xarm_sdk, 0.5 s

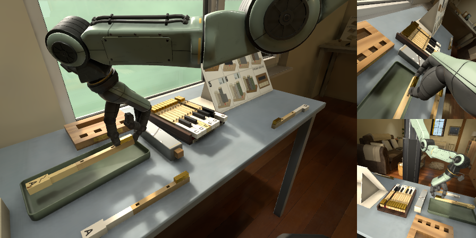R 653 230 82, 6 19 -98, -25 -95 -20, 21, tips 19 28 149, 20 82 150, 8 54 76, -13 46 71. Base. Camera 284 521 373, 49 -73 -47, -84 -55 -3
arm.set_servo_cartesian([652.7, 229.9, 81.7, -168.4, -0.3, -14.6])
arm.set_gripper_position(156)
arm.move_thumb(19.4, 27.6, 148.8)
arm.move_index(20.0, 82.0, 149.7)
arm.move_middle(8.2, 53.6, 76.2)
arm.move_ring(-13.4, 45.5, 70.6)
base.move(0.0, 0.0, 0.0)

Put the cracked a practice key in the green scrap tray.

arm.set_servo_cartesian([651.0, 232.1, 63.6, -167.7, 0.1, -14.8])
arm.set_gripper_position(44)
arm.move_thumb(21.2, 48.1, 143.8)
arm.move_index(23.1, 60.6, 143.7)
arm.move_middle(8.2, 53.6, 76.1)
arm.move_ring(-13.5, 45.4, 70.6)
base.move(0.2, 0.0, 0.0)
